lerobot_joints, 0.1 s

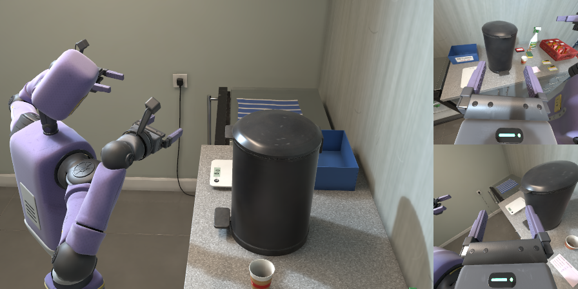R joints 106 132 -40 138 -44 50 13, 193 -252 1385, 93 35 -11, 32 -92 -21, 68. L joints 50 74 -3 139 -67 43 3, 268 90 1360, 47 -88 -8, -88 -47 -8, 68. Torso joints 473. Camera -371 -1038 1930, 58 62 -53, 73 -68 0
{"right_j1.pos": 105.6, "right_j2.pos": 131.7, "right_j3.pos": -40.1, "right_j4.pos": 137.9, "right_j5.pos": -44.1, "right_j6.pos": 49.8, "right_j7.pos": 12.8, "right_grip.pos": 100, "left_j1.pos": 50.5, "left_j2.pos": 73.6, "left_j3.pos": -2.7, "left_j4.pos": 138.9, "left_j5.pos": -67.1, "left_j6.pos": 42.5, "left_j7.pos": 2.6, "left_grip.pos": 100, "t1.pos": 472.8}

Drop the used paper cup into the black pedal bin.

{"right_j1.pos": 104.6, "right_j2.pos": 131.9, "right_j3.pos": -38.4, "right_j4.pos": 137.0, "right_j5.pos": -42.7, "right_j6.pos": 50.0, "right_j7.pos": 12.2, "right_grip.pos": 100, "left_j1.pos": 52.6, "left_j2.pos": 73.3, "left_j3.pos": -2.7, "left_j4.pos": 138.6, "left_j5.pos": -66.9, "left_j6.pos": 43.6, "left_j7.pos": 3.6, "left_grip.pos": 100, "t1.pos": 447.0}
